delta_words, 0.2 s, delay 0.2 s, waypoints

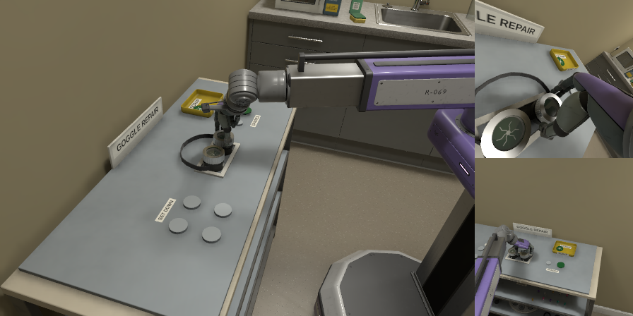R -11 561 853, 1 100 0, -28 1 96, 64, tips 15 8 122, 24 87 123, 6 88 123, -9 30 76, -18 31 67. Base. Camera 1467, 3 60 80, 100 -5 0

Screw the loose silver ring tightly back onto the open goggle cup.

R right 1 up 1 ccw 53 tipleft 1t500500500i500500500m500500500r500501502l500501502 B500500500
